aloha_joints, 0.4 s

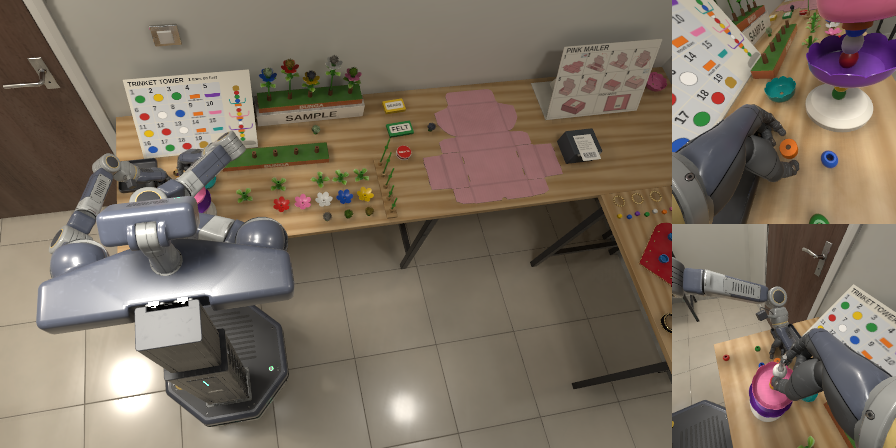R joints -59 94 101 102 -53 -99 -80, 431 -4 246, -30 30 -90, 71 71 0, 9, tips 16 29 124, 15 63 126, 7 44 67, -10 41 60, -21 41 55. L joints 30 47 -65 48 87 -71 -51, 511 105 15, -37 -21 -91, -50 87 0, 29, tips 15 -17 125, 15 -77 125, 7 -44 74, -10 -40 66, -21 -39 59. Torso joints 592. Base. Camera -386 -211 1685, 38 -15 -91, -17 -98 8
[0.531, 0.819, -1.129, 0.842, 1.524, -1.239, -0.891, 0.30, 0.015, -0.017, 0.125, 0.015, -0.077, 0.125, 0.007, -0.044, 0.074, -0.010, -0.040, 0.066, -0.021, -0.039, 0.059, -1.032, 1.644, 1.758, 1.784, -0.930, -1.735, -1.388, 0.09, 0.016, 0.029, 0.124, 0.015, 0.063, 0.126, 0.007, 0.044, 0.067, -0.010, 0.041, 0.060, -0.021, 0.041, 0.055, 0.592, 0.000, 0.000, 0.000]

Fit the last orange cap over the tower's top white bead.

[0.530, 0.815, -1.129, 0.837, 1.525, -1.237, -0.898, 0.30, 0.014, -0.016, 0.125, 0.015, -0.078, 0.125, 0.007, -0.044, 0.074, -0.010, -0.040, 0.065, -0.022, -0.039, 0.059, -1.023, 1.582, 1.829, 1.765, -0.862, -1.690, -1.430, 0.00, 0.016, 0.035, 0.123, 0.016, 0.057, 0.124, 0.007, 0.044, 0.067, -0.010, 0.041, 0.060, -0.021, 0.041, 0.055, 0.592, 0.000, 0.000, 0.000]
